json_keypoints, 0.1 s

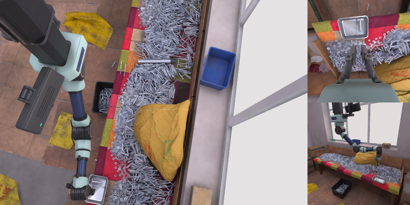R 544 115 263, 0 0 -100, -100 5 0, 14. Base. Camera 339 441 1835, -22 -4 -97, -18 98 0
{"arm": {"points": [543.6, 114.6, 383.1, 560.5, 113.8, 263.1, 526.7, 115.4, 263.1]}, "base": [0.0, 0.0, 0.000]}

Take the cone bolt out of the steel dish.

{"arm": {"points": [543.5, 114.6, 363.7, 560.4, 113.8, 243.7, 526.6, 115.3, 243.7]}, "base": [-0.2, 0.0, 0.000]}
